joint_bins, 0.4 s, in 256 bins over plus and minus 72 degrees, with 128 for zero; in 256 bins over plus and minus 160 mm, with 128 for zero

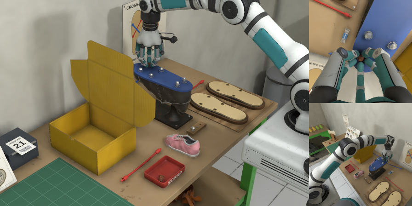R joints 5 53 57 0 69 -64, 758 -61 1011, 0 0 -100, 52 85 0, 22, tips 0 -19 146, 18 -6 146, 11 16 146, -11 15 147, -17 -6 146. Torso joints 722. Base. Camera -311 1224 1906, 52 -65 -55, -77 -64 3

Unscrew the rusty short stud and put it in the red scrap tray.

128 128 128 128 128 210 35 128 128 128 128 128 128 128 128 128 128 128 128 128 128 128 128 128 128 128
